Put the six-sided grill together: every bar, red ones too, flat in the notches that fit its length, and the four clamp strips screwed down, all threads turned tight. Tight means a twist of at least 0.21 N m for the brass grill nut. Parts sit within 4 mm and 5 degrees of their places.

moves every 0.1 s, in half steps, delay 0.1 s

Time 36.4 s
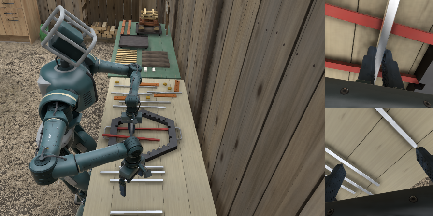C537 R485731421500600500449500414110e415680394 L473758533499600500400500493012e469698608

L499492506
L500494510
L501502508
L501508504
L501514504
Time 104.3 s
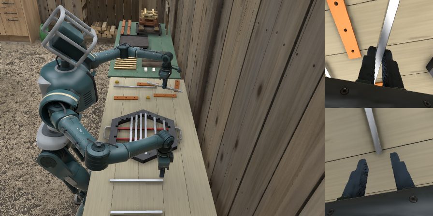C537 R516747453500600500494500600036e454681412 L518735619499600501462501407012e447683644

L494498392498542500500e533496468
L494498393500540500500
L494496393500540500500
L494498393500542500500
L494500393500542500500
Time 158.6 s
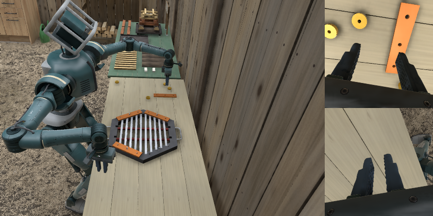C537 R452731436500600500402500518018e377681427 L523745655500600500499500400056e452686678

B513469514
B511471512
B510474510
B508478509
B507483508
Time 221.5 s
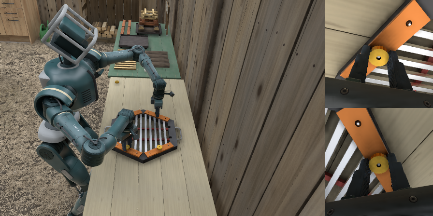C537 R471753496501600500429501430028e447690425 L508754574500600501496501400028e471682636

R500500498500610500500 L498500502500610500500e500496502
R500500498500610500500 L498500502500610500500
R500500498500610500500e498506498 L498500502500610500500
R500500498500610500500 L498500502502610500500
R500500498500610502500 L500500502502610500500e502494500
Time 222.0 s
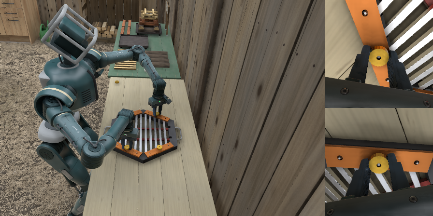C537 R471753496502600500403501526028e446693425 L508754573500600500412500453028e471681637

R500500498500610502500 L500500502502610500500
R500500498500610500500 L501500504502610500500
R500500498500610500500 L501500504502610500500e500498502
R500500498500610500500 L501500504500608500500
R500500498500610502500 L501500504500610500500
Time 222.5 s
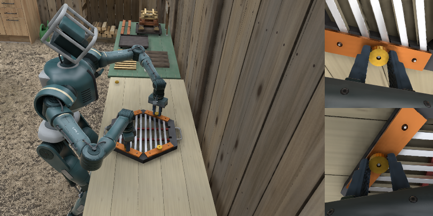C537 R471753496502600500474500597028e445696425 L508755573500600500415500553028e471681636

R500500498500610502500e498510500 L500500502502610498500e500494500
R500500498500612500500 L502500502502610498500
R500500498500610500500 L502500502500610500500
R500500498500610500500e496510499 L502500502500610500500e500496500
R500500498500610500500 L502500502500608498500
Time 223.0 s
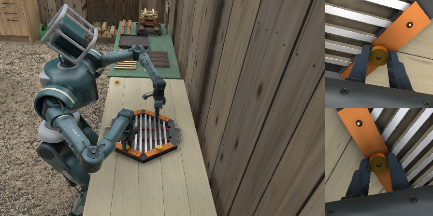C537 R471753496501600500570499571028e444700426 L508755574499600501503500600028e471681636

R500500498500610502500 L502500502500610498500
R500500498500584502500 L502500502500586500500
R500500498500540500500 L502500502500540500500
hold
R500500498498502500500
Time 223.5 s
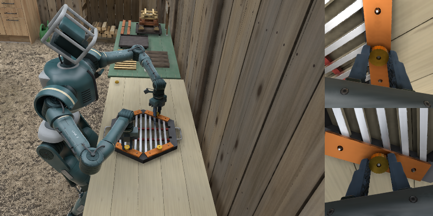C537 R471753496501600501600499509028e443703426 L508755574500600500566500575028e471681637

L502500500500500500500
hold
hold
R500500498500498500510 L502500500500498500510
R500500498500498500509
R500500500 L500500500500500500500
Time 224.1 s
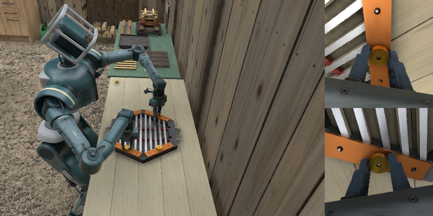C537 R471753496501600500600499508033e443703426 L508755574500600501566500575033e471681637

hold
R500500502500480500500 L500500500500474500500e498494502
R500500500500444500500 L500500500500430500500
R500500500500418500500 L500498500500400500500
R500500500500412500500 L500500500500392500500e498498502
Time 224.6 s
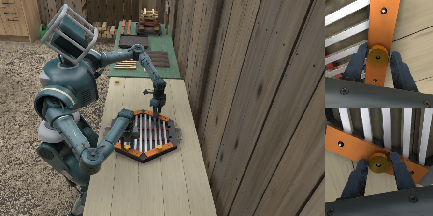C537 R471753496501600500596499528037e444702426 L508755574500600500546500589038e471681636

R500500500500412500500 L500500500500392500500
R500500500500412500500e506482501 L500500498500390500500
R500500500500410498500 L500500500500390500500
R500498500500410498500 L500500500500390500500e500498500
R500500500500412500500 L500500500500390500500
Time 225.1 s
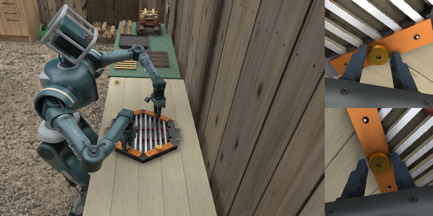C537 R471753496501600500543499591037e445699425 L508754574500600500447500585038e471681637

R500500500500412500500 L500500500500390500500
R500500500500412500500 L500500500500390502500e500502500
R500500500500412500500 L500500500500390500500
R500500500500412500500 L500500500500392500500e500498502
R500500500500410500500 L500500500500390500500
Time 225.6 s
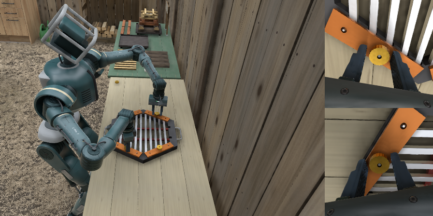C537 R471753496501600500461500592037e445696425 L508754574500600501400500497038e471681637

R500500500500410500500 L500500500500390500500
R500500500500412500500 L500500500500390500500e502500500
R500500500500412500500 L500500500500390500500
R500500500500412500500 L500500500500390500500e500500502
R500500500500412500500e504486501 L500500500498392500500
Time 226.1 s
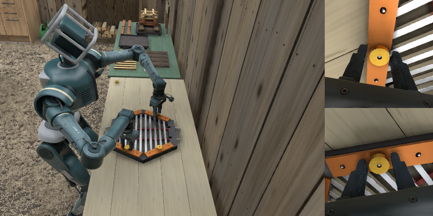C537 R471753496501600500405501532037e446694425 L508754574500600501452501412038e471681636

R500500500500412500500 L500500500498392500500
R500498500500412500500 L500500500500390500500e500498502
R500500500500410500500 L500500500500390500500
R500500500500410500500 L500500500500390500500
R500500500500412500500 L500500500500390500500e500498502
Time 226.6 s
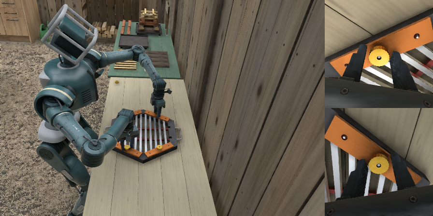C537 R471753496501600500413501450037e447691425 L508754574500600501551500414038e471682637

R500500500500412500500 L500500500500390500500
R500500500500410500500 L500500500500390500500
R500500500500432500500 L500500500500416500500
R500500500500468500500 L500500500500460500500
L500500500500490500500
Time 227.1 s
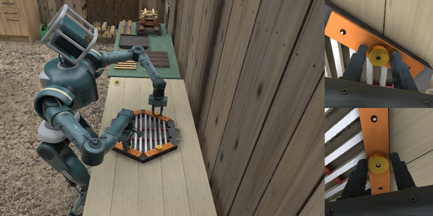C537 R471753496501600500474500403037e447689425 L508754574500600501600500494038e471682637

hold
R500500500500500500463 L500500500500500500462
hold
hold
hold
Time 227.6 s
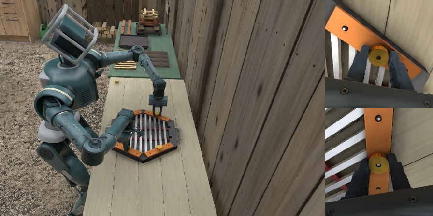C537 R471753496501600500478500402028e447689425 L508755574500600501600500499029e471683637

hold
hold
R500500498500520500500e500494500 L500500500500526500500e502494502
R500500498500552500500 L500500500500570500500
R500500498500574500500 L500500500500598500500
R500500498500582500500 L500500500500608500500e502496500
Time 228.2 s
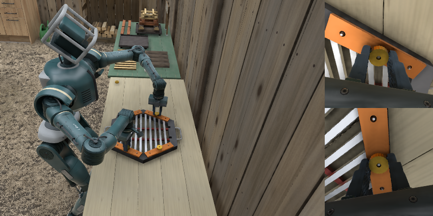C537 R471753496501600500461501408028e447689425 L508755574500600501597500474028e471682637

R500500498500582500500 L500500500500610500500
R500500498500582500500 L500500500500610500500
R500500498500582500500 L498500500500610500500e500498502
R500500498500582500500 L498500500500610500500
R500500498500582500500 L498500500500610500500
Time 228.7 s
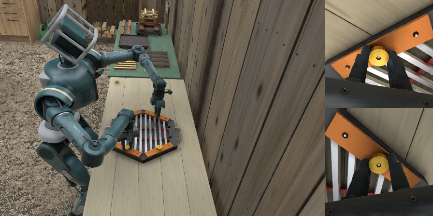C537 R471753496501600500408501461028e446692425 L508755574500600501527501404028e471682637

R500500498500582500500e498504498 L498500502500610500500e500496500
R500500498500582500500 L500500502500610500500
R500500498500584500500 L500500502500610500500
R500500498500582502500 L500500502500608500500e500498502
R500500498500582502500 L500500502502610500500
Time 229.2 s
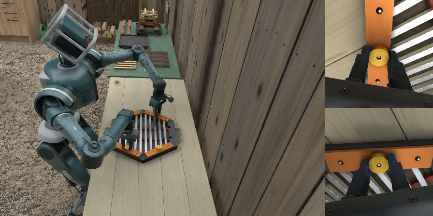C537 R471753496502600500407501536028e446694425 L508755573500600500431500428028e471682637

R500500498500582500500 L500500502502610500500
R500500498500582500500 L500500502500610500500e500496502
R500500498500582500500 L500500502500610500500
R502500498500584502500 L500500502500610498500
R502500498500582502500e500506500 L500500502502610498500e500496500
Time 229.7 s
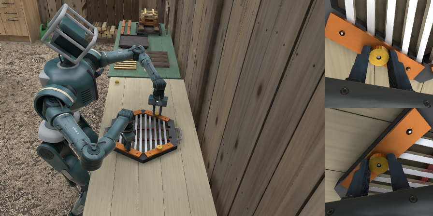C537 R471753496502600501458500591028e445696425 L508755573500600500403499524028e471681636

R502500498500582500500 L500500502502610498500
R502500498498582500500 L500500502500610500500
R502500498498582500500 L500500502500610500500e500498500
R502500498500574500500 L500500502500610500500
R502500498500558500500 L500500502500610498500
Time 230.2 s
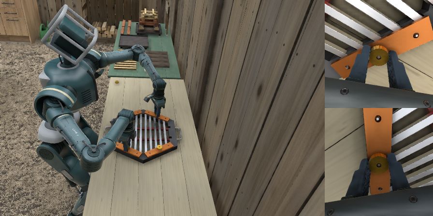C537 R471753496501600501533499595028e445698425 L508755573500600500471500596028e471681636

R502500498498542500500e500504500 L502500502500610498500e500496500
R500500498498528500500 L502500502500610500500
R500500498500516500500 L502500502500584500500
R500500498500508500500 L500500502500540500500
hold
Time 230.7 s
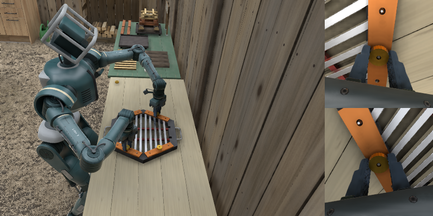C537 R471753496501600501562499578028e444699426 L508755574500600500563500578028e471681636

hold
L500500502500500500510
hold
hold
hold
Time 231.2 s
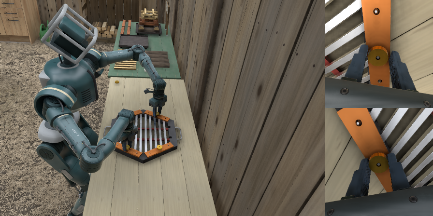C537 R471753496501600501563499577028e444699425 L508755574500600501567500575038e471681637

L502500498500492500500
L502500498500454500500
Re500500498 L500500498500414500500e500496500
L498500500500396500500
L500498500500394500500
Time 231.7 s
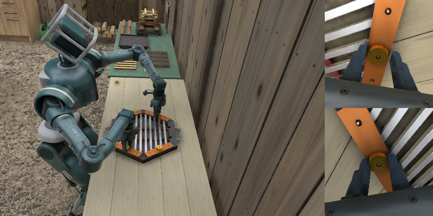C537 R471753496501600501563499577028e444699425 L508755574500600500538500593038e471681636

L500500500500394500500e500498498
L500500500500392500500
L500500498500394500500
L500500500500394500500
L500500500500392500500e502500498
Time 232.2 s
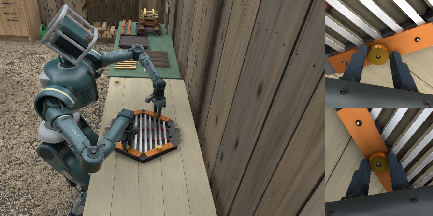C537 R471753496501600501563499577028e444700425 L508755574500600500441500581038e471681637

L500500500500392502500
L500500500500394500500
L500500500500394500500e502498500
L500500500500392500500
L500500498500392500500
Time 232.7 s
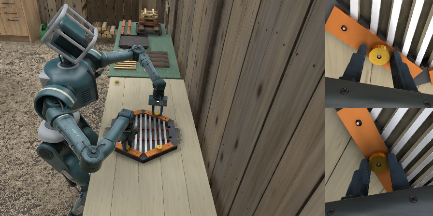C537 R471753496501600501563499577028e444699425 L508755574500600501400500493038e471681637

L498500500500394502500e502500500
L500500500500394502500
L500500500500392500500
L500500500500392500500e500500502
L500498500500394500500
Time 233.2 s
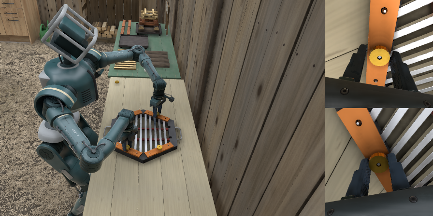C537 R471753496501600501563499577028e444699425 L508755574500600501454501411038e471682637

L500498498500394500500
L500500498500392500500e500498502
L500500500500400500500
L500500500500438500500
hold
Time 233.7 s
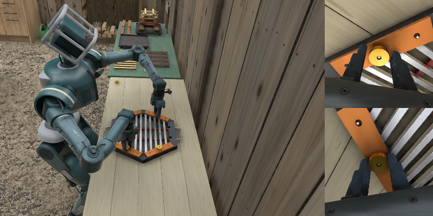C537 R471753496501600501564499577028e444700425 L508755574500600501549501413038e471682637

hold
L500500500500500500463
hold
hold
hold
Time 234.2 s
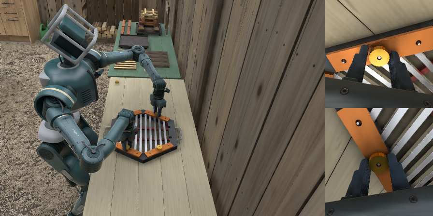C537 R471753496501600501564499577028e444700425 L508755574500600500557500418029e471682637

L498500500500508500500
R500500498500502500500 L498500500500542500500
R500500498500506500500 L498500500500580500500e500496502
R500500498500508500500 L498500500500598500500
R500500500498506500500 L498500500500602500500
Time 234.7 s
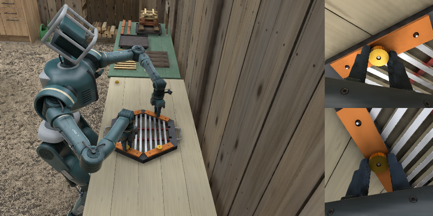C537 R471753496501600501565499576028e444700425 L508755574500600500530500405028e471682637

R498500500498506500500 L498500502500602500500e500498502
R498500500500506500500 L498500502500602500500
R498500500500506500500 L498500502502602500500
R500500500500506500500 L498500502502602500500e500498502
R500500500500506500500 L498500502500602500500
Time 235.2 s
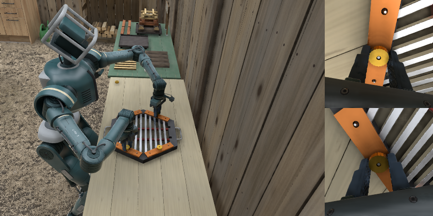C537 R471753496501600500569499572028e444700426 L508755573500600500440500420028e471682637

R500500500500506500500 L498500502502602500500e500496502
R500500500500506500500 L499500504502600500500
R500500500500506500500 L501500504502600500500e500496502
R500500500500508500500 L501500504502602500500
R500500500500508500500 L501500504500602500500
